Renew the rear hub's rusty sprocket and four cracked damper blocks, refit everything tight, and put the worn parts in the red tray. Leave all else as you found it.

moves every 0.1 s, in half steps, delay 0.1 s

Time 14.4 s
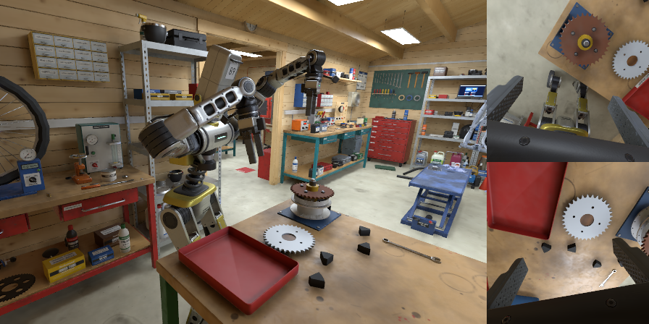C515 R513551445524597490524504597110e447532415 L569521521500600500463500407110e526492573

B500500530
R498500498 L498500498 B500500521
B500500512
L499500496
L500500498
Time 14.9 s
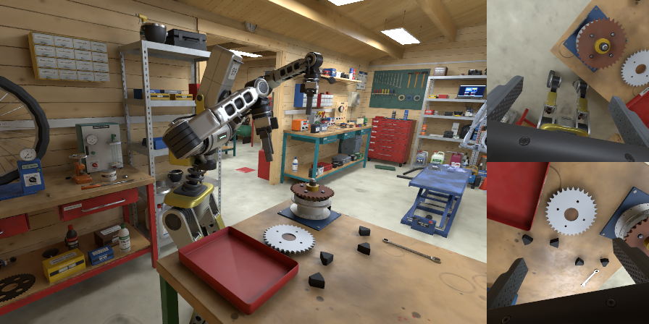C515 R522551452525597493514504599110e460532415 L571521534500600500473500404110e522492581

hold
hold
R532514532503510505489 L494536519500488500500e506496548
R566530564505520507477 L488572538500474500500e512498593
R585540586506524511500 L486598554500466500500e513506609
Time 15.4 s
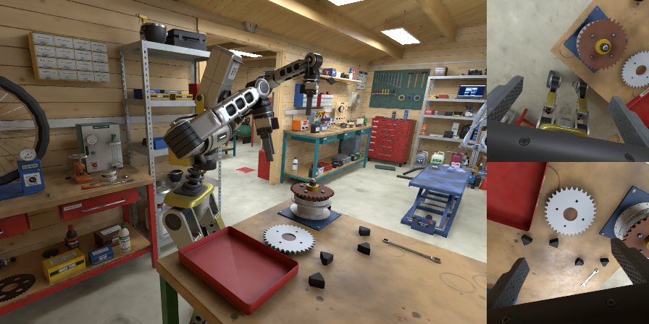C515 R522551452525597493515503599106e463531416 L570521533500600500474500403110e523492584

R587540589506526511487 L481608559500462500500e514518605
R587542587506528510500 L475610556500462500500e517532600
R589542589506528510487 L477610558500460500500e515538589
R591540590508528510500 L478610565500460502500e514548587
R589540589508528510487 L474606572500458502500e509554590
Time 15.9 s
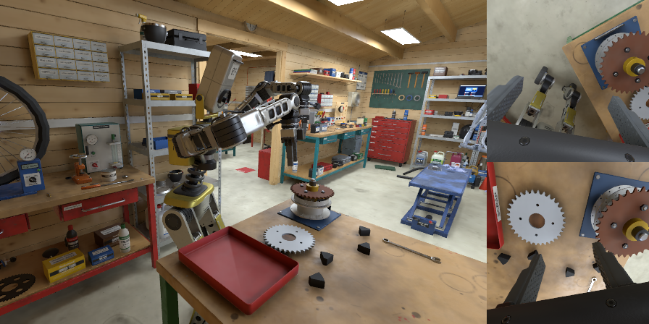C515 R548563477511599494540501592061e492527431 L565552550501600500511500401110e527497611

R591540590508528510500 L469592583500458502500e501564598
R587540587507526508494 L464574597500458500500e485570605
R572538573505522505500 L462556608500458500500e467578612
R552532554505516505500 L459536614500458500500e451584610
R527520526 L458518618502462500500e436592605
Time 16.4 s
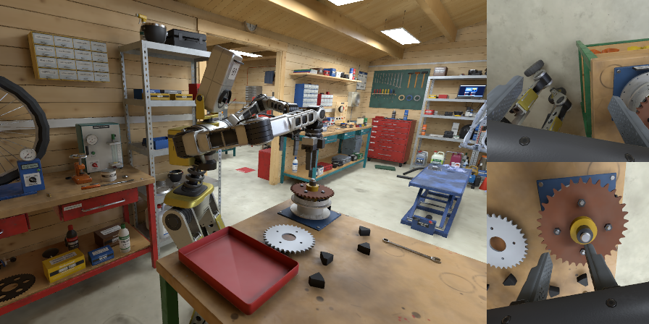C515 R569573498502600498559500581042e513531458 L558573571500600500544500410110e525515639

R510506508 L457506622502464500500
R502500498500500498500 L456500624502464502500
L458498618502466502500
L469500587502476502500
L482500555502486502500
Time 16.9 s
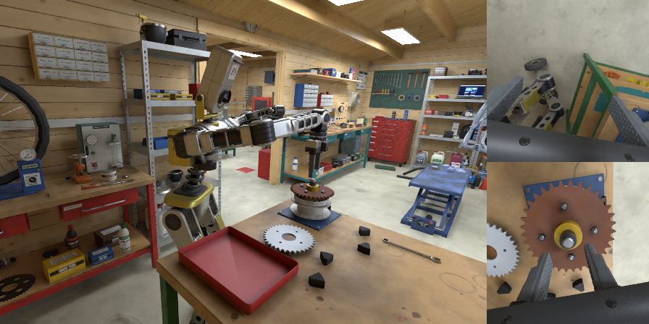C515 R574576503500600500563500577042e515533463 L547577603501600499573499431110e504542662

L488498538502490500500
L488498536502490500500
L488498536502490500500
L490498537502490502500e474512509
L488500538500490502500e463500510
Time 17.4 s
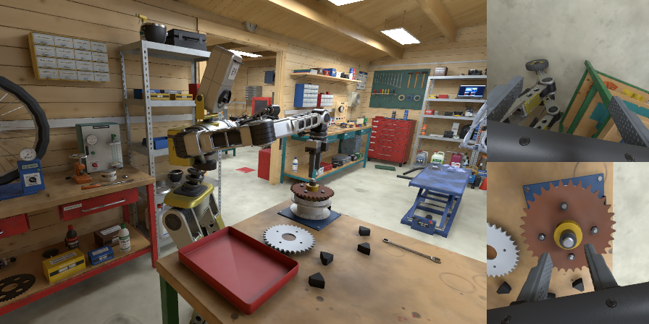C515 R574576503500600500563500577042e515533463 L542577618500600500582499443110e496553665

L481502549500486500500e448498511
L478500563502482500500e438498511
L482496555502484500500e449498507
L490498528
hold
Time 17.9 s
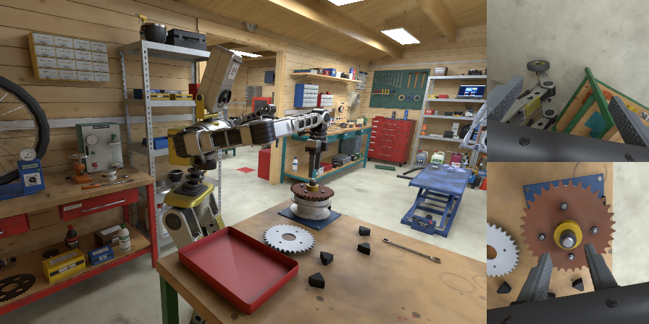C515 R574576503500600500563500577042e515532463 L537577631500600500589500454110e483553667

R500500500
hold
R500510500 L500500500
R500536500
R500556500
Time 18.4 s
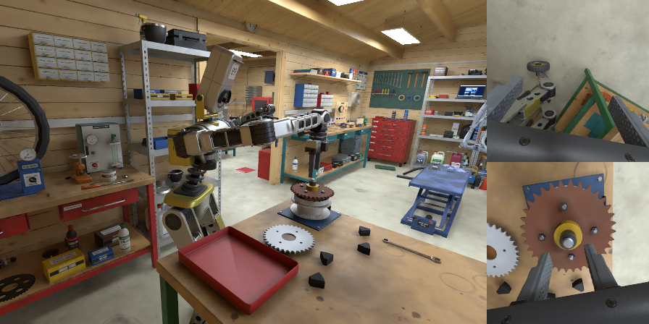C515 R574577503500600500563500577042e515533463 L537577632500600500589500455110e483553667

R500556500
R500546500
R500536500
R500526500
hold
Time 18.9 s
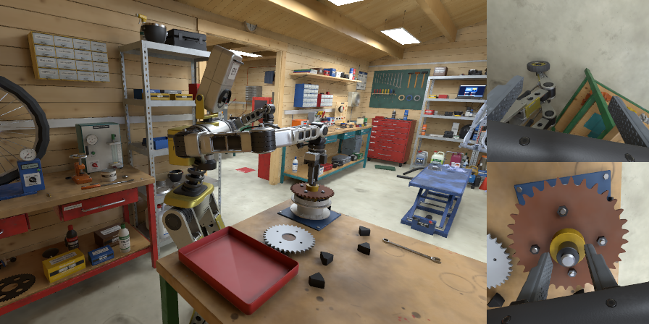C515 R574590503500600500563500577042e516539461 L537577632500600500589500455110e483553667

R500504500
hold
hold
R500500500500500500460
R500500500500500500460
R500500500500500500472
